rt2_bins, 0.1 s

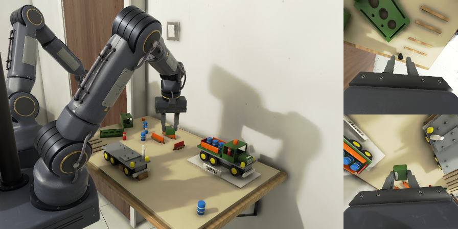R 485 -130 149, 9 11 -99, -83 56 -1, 35. L 370 322 57, 0 0 -100, -97 -26 0, 31. Base. Camera -162 -840 531, 64 69 -33, 74 -67 2

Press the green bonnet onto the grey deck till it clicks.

0 106 126 128 128 127 93 198 128 128 128 128 128 128 184 128 128 128
